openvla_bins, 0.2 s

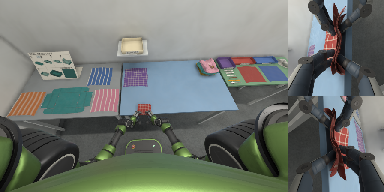R 30 169 987, -53 -42 73, -1 -87 -50, 0, tips 0 -7 143, 12 10 145, -12 10 145. L -42 172 986, 49 -45 75, 2 86 51, 0, tips 0 8 144, 12 -9 146, -12 -9 146. Base. Camera 1733, 0 -48 -88

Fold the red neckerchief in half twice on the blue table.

128 132 129 133 128 128 0 128 128 128 128 128 128 128 128 128 128 132 129 132 128 128 0 128 128 128 128 128 128 128 128 128 128 128 128
